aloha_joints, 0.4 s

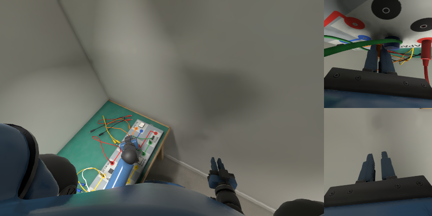R joints 0 -62 144 -1 -21 1, 283 -216 215, 87 0 -49, 0 100 0, 18. L joints -8 -30 114 -35 -48 50, 387 269 57, 66 34 -68, -46 89 0, 10. Torso joints 765. Base. Camera 100 11 861, 57 9 -82, 16 -99 0
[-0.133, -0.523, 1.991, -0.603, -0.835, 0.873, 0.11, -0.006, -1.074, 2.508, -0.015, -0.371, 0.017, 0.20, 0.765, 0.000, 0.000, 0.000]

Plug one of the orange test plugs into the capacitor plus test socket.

[-0.132, -0.522, 1.995, -0.594, -0.844, 0.863, 0.27, -0.007, -1.075, 2.508, -0.016, -0.369, 0.017, 0.20, 0.766, 0.000, 0.000, 0.000]
